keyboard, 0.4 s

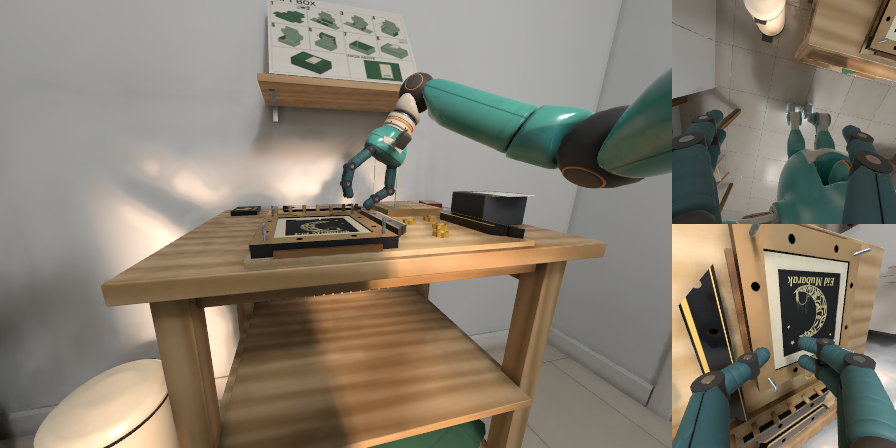R 49 49 469, -49 86 -12, -85 -50 -17, 30, tips 0 -24 145, 12 23 146, -12 23 146. L -278 -145 85, 0 100 0, 93 0 37, 126, tips 0 75 145, 12 -74 147, -12 -74 147. Base. Camera 925, 0 22 97, 100 0 0

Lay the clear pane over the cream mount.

R> d18 r20 w3 e1 j3 x1
